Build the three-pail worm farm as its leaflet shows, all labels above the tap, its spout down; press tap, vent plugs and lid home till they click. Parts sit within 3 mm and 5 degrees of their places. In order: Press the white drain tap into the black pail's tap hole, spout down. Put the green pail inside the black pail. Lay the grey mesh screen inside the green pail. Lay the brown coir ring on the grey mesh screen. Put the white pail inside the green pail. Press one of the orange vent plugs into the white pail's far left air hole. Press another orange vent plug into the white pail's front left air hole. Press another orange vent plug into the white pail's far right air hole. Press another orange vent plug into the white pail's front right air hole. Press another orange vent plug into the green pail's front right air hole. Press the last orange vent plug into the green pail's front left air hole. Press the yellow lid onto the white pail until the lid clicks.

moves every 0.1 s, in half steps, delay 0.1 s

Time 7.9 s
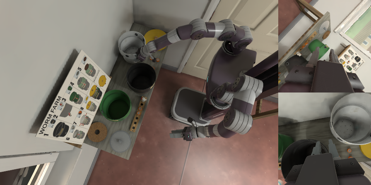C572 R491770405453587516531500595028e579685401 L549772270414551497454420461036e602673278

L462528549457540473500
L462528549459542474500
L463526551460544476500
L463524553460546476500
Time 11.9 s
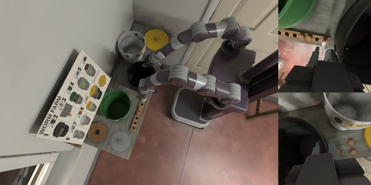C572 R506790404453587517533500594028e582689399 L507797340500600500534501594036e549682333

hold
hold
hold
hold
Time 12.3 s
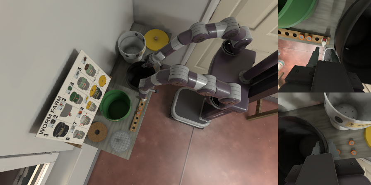C572 R506790404453587517533500594028e582689400 L507797340500600499534501594036e549682333

R504496499 L504496501
L504494501
R504498501
hold
hold
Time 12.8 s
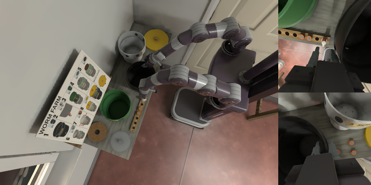C572 R507789404453587517533500594028e583689399 L508796339500600500534501594036e549682333

R503498501500500500472
hold
hold
hold
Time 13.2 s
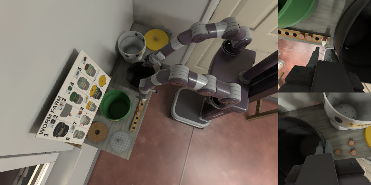C572 R506789404453587517534500594009e582689399 L508797339500600500534500594036e549682333

hold
hold
R500486500
R495474504
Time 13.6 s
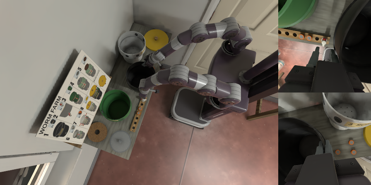C572 R506789404453587518535500594009e582689399 L508797339500600500534500594036e549682333

R482476508
R469486515 L503498501500500500500
R469500515
R475506513
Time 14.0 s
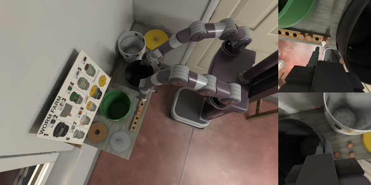C572 R500787407454587517533499594009e579690401 L508797339500600500534500594036e549682333

R486510509
R495512504
R501508502
hold
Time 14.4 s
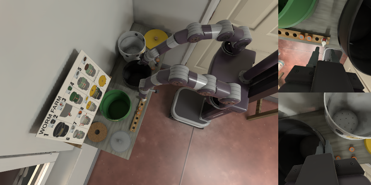C572 R498789408453587516533500594009e578693402 L508796339500600500534500594036e549682333

hold
hold
R503498501502504499500 L503522497
R501498502502508499500 L504548492
R501498502500508500500 L502562495503500501500
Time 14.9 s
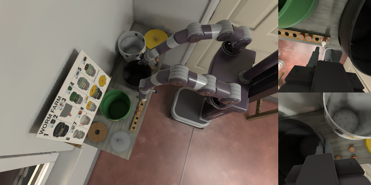C572 R498789408453587517534500594009e578693402 L508799339500600500534500594036e548684333

R501498502501506502500 L499564498
R501498502502504499500 L502560499
L503550501
L503546503
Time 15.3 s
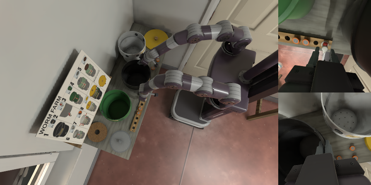C572 R497789408454587518538501592009e578694401 L508813338500600501534499594036e545695332

L503540501
L503522501
hold
L503498501
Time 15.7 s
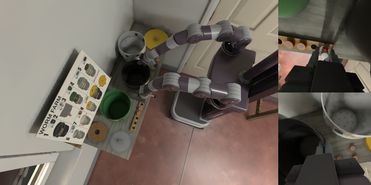C572 R497789408454587519538501592009e578694401 L508821339500600501534499594036e544703333

hold
L502498499500500500464
hold
L503498501
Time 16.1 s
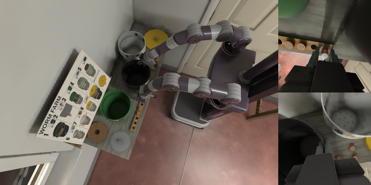C572 R497789408454587519538501592009e578694401 L508821338500600501534499594023e544703333

hold
hold
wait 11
L502468499495500504500
L500438500494500506500
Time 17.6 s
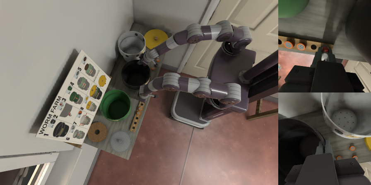C572 R497789408454587519538500592009e578694401 L508819338498600500534501594021e544701333

L496430501498500520500
L497436503506500534500
L501452510510500541500
L507468519512502540500
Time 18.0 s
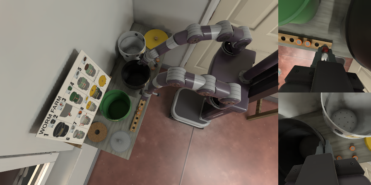C572 R497789408454587519538500592009e578695401 L507806339477597503533505594021e548685333

R503498501500498500500 L516484526514502542500
R503498501500496500500 L522494526513502544500
R504498501500496500500 L523500534517504543500
R504496501503496501500 L526504533517502543500
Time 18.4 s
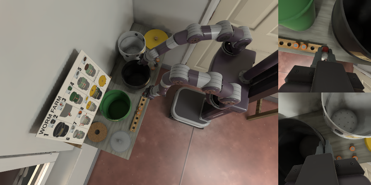C572 R497790408454587518537501593009e578694402 L510805346448584514533505594021e551687336

R503496501503494501500 L527504535517502543500
R502498499500494500500 L530508536517502543500
L532510537518504545500
L532510538518504545500
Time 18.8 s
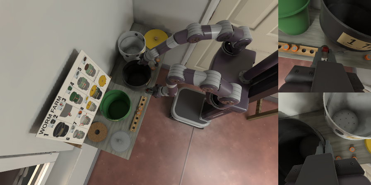C572 R497789408453587516534500594009e578694402 L516806354425561525534503594021e552702343

L534510537518502545500
L536508536518502545500e635592497
L538508536520502544500
L552508539523502549500
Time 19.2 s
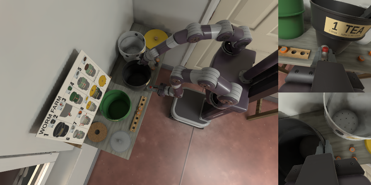C572 R497789408453587516534500594009e578694402 L522808361411533532534502594021e566721348

L556506540524502551500
L543508534517500543500e601600497
L526508519510500524500
hold
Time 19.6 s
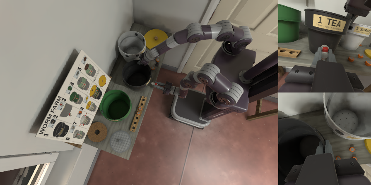C572 R498790408453587516533501594009e578694402 L530810368406500534534499594021e586741348

hold
hold
hold
hold
L492532503
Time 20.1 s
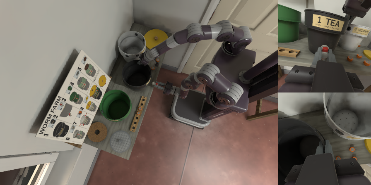C572 R498789408453587516534501594009e578694402 L531810368406500535535499594021e586741348

L480560505498500501500
L475552507498500501500
L473528507
L477510506
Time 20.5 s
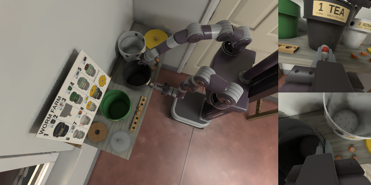C572 R497789408453587516533501594009e578694402 L526820369406498535535500594021e585752346

L483502506
R504498501 L485498505
L487498505
R508498497 L485498505
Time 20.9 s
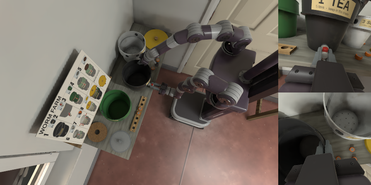C572 R497789408453586517534501594009e578694402 L522821370406499535535500594021e584753346

R509500497 L483498506
L489498506
hold
hold
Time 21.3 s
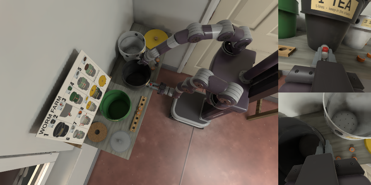C572 R497788408452586517535501594009e578693402 L520821371406499534534500594021e583753346

R506506498 L499498503
R504506499 L503498501
hold
hold
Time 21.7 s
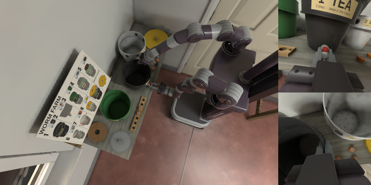C572 R497789408453587516534501594009e578694402 L520821371406499534534500594021e583753346

hold
R500504500
R496506501501498497500 L501498502
R495508504501498497500 L499498503
R495508504
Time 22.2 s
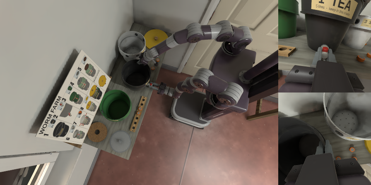C572 R497789408454587516534501594009e577694402 L520821371406499534534500594021e583753346

R497508503502500499500 L498498501
hold
hold
hold
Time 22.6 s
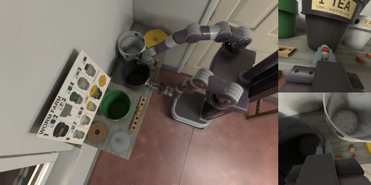C572 R496790409456588515534501594009e577696403 L520820371406499535535500594021e583753346

L501498502500496500500
L501498502500492500500
L499498503
R503504501 L495500504
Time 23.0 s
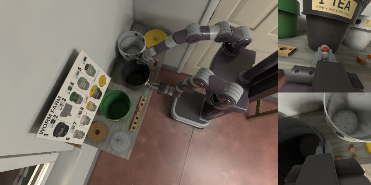C572 R496790409455588515534501594009e577696403 L519820371405499531531500595021e584753347

L493500505
L493498505
L493498505
L493498505
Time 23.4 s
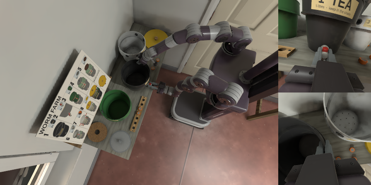C572 R496790409455588516534501594009e577696403 L518820372405499531531500595021e583753347

L493498505
hold
hold
L493498505
L491498505
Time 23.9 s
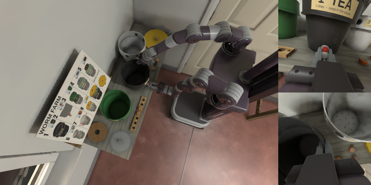C572 R496790409455588516535501594009e577696403 L517821372405499531531500595021e583754347

hold
hold
L499498503
L503498501
L506498500
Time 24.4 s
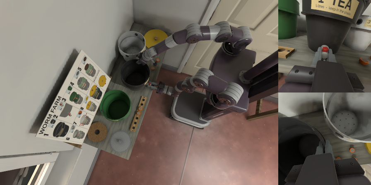C572 R495789409455588516535501594009e577696403 L517821372405499531531500595021e583754347

L506498500
hold
L504498501
hold
hold
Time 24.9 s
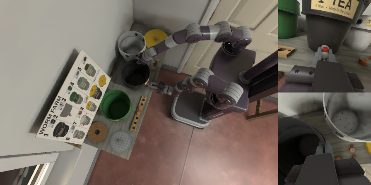C572 R496790409456588516534501594009e577696403 L518820372405499531531500595021e583753347

L504498501
L506498500
hold
hold
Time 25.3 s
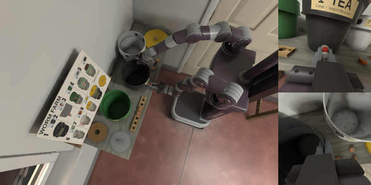C572 R496790409456588515534501594009e577696403 L518820372405500530530500595021e584753348

hold
R503500501
R504498501
R504498499
hold
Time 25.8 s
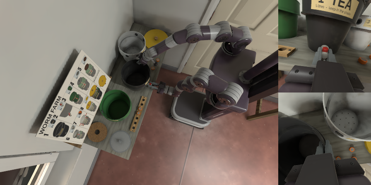C572 R496790409455588516534500594009e577695403 L518820372405499531531500595021e584753347

hold
R502500499501498502521 L500498500500502500524
hold
hold
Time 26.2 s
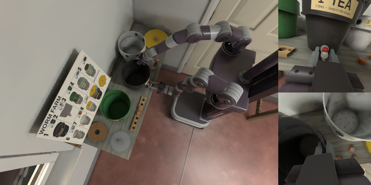C572 R497790408455588516534500594030e577695403 L518820372405499531531500595045e583753347

hold
L509496497499500498500
L541476484493500486500
L565452467488500472500
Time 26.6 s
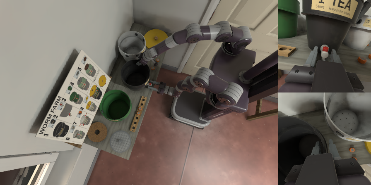C572 R496790408455588516534500594030e577695403 L520820371405502531532500595045e583752347

R504496501 L547432447485500469500
R504488501e500504500 L513428434480500473500e456366471
R506450498e504500501 L494454424469504477500e445394451
R508410493 L487486420457508479500
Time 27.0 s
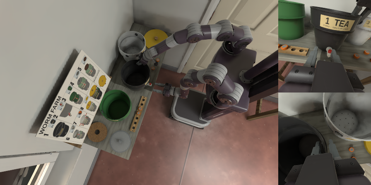C572 R496785409455588516534500594030e579694403 L528806357410531530534509594045e576719342

R524402479499504498500 L489506419453510480500
R535410460496510495500 L492510422451514481500
R550440436495514491500 L492514422451518481500
R562464417492518490500 L489514421452518479500
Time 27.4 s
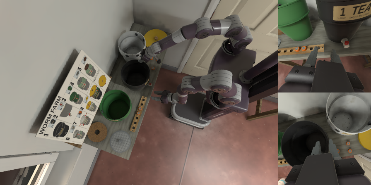C572 R502768402457589516538501592030e585681400 L526808342418551525545532583045e570710331

R568482409492522488500 L491514420454520478500
R570498408492524488500 L494514424456522477500
R566516409493524487500 L493514424457524475500
R567534413493524487500 L493512424459526474500
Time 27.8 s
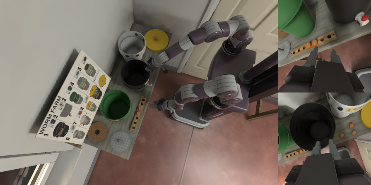C572 R518767379468593518555503584030e592675387 L524812322434574516567548556045e566700314

R564548416493524487500 L493510424461528473500
R561558419493522487500 L494510424463530473500
R558562423494522489500 L494510424465530472500
R556560430495522491500 L494510424465532472500
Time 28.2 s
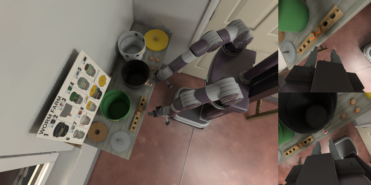C572 R530779361479596519569501572030e593682376 L523815305453588507587544525045e564696305

R536536458 L495510425467534471500
R512510487 L496508427470532470500
Re482484490 L494506428474532469500
R503498501499500498500 L493506431477532470500
